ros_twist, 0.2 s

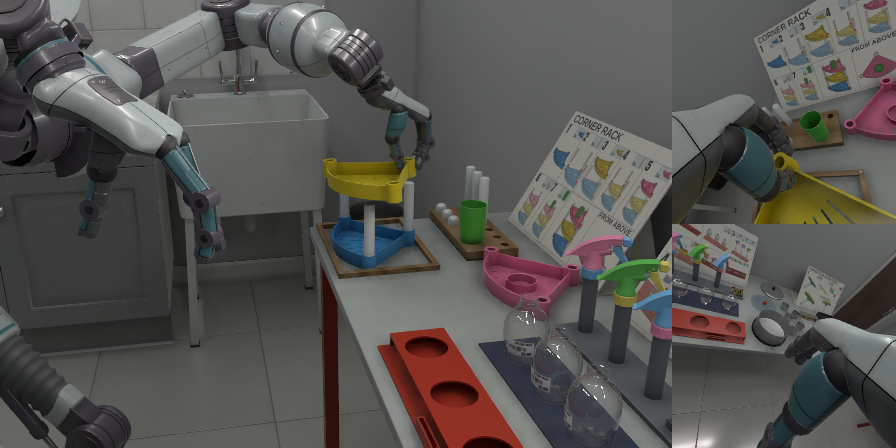R 614 -322 358, 0 0 -100, 100 0 0, 119, tips 21 -14 152, 30 130 154, 6 130 155. L 674 519 211, 1 0 -100, -59 -81 0, 18, tips 21 -41 152, 33 -79 154, 9 -81 154. Base. Camera 1031 -910 624, -32 88 -35, 94 34 -1

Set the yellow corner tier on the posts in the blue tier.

right_twist: {linear: {x: 0.000, y: 0.000, z: 0.000}, angular: {x: 0.00, y: 0.00, z: 0.00}}
right_gripper: {position: 0.119}
right_thumb: {thumb_x: 0.000, thumb_y: 0.000, thumb_z: 0.000}
right_index: {index_x: 0.000, index_y: 0.000, index_z: 0.000}
right_middle: {middle_x: 0.000, middle_y: 0.000, middle_z: 0.000}
left_twist: {linear: {x: -0.018, y: 0.097, z: 0.010}, angular: {x: -0.02, y: -0.03, z: -0.74}}
left_gripper: {position: 0.003}
left_thumb: {thumb_x: 0.000, thumb_y: 0.000, thumb_z: 0.000}
left_index: {index_x: 0.000, index_y: 0.000, index_z: 0.000}
left_middle: {middle_x: 0.000, middle_y: 0.000, middle_z: 0.000}
cmd_vel: {linear: {x: 0.000, y: 0.000}, angular: {z: 0.00}}
